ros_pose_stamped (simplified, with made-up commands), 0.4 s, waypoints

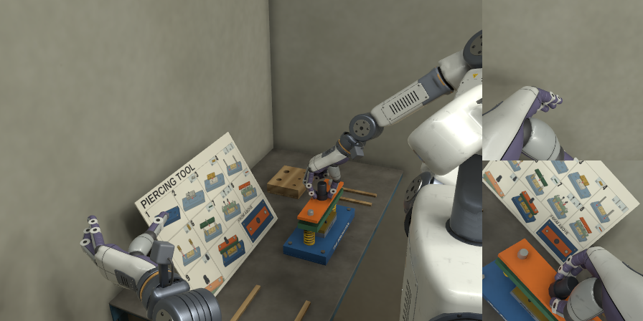R 314 -493 955, 1 0 -100, 100 0 1, 23, tips 15 28 124, 24 66 125, 6 66 126, -10 42 56, -22 42 51. L 586 45 1196, 28 -95 13, -96 -28 2, 96, tips 15 12 123, 21 -106 124, 4 -106 125, -13 -107 122, -28 -104 102. Base. Camera 218 643 1632, 24 -86 -45, -97 -24 -6
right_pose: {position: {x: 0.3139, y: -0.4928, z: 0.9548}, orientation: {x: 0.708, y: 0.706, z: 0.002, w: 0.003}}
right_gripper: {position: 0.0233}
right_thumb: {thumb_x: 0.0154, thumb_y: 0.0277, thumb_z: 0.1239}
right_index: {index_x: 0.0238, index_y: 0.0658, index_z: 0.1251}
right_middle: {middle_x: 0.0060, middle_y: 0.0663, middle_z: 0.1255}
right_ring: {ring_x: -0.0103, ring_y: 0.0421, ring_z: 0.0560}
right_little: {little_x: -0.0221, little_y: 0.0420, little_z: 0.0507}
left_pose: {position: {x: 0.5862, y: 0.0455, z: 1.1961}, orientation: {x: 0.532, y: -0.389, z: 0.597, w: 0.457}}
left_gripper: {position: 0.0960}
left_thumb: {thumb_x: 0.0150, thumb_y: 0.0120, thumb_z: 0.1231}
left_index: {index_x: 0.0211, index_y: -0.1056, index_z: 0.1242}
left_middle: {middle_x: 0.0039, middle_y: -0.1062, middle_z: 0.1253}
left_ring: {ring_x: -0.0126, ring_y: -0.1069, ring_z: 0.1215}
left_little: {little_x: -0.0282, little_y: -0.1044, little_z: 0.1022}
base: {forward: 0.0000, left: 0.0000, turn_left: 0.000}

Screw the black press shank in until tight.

right_pose: {position: {x: 0.3133, y: -0.4924, z: 0.9557}, orientation: {x: 0.652, y: 0.758, z: -0.001, w: 0.004}}
right_gripper: {position: 0.0275}
right_thumb: {thumb_x: 0.0153, thumb_y: 0.0250, thumb_z: 0.1240}
right_index: {index_x: 0.0239, index_y: 0.0689, index_z: 0.1249}
right_middle: {middle_x: 0.0060, middle_y: 0.0693, middle_z: 0.1256}
right_ring: {ring_x: -0.0093, ring_y: 0.0421, ring_z: 0.0560}
right_little: {little_x: -0.0217, little_y: 0.0421, little_z: 0.0505}
left_pose: {position: {x: 0.5860, y: 0.0461, z: 1.1964}, orientation: {x: 0.532, y: -0.389, z: 0.597, w: 0.457}}
base: {forward: 0.0001, left: 0.0000, turn_left: 0.000}
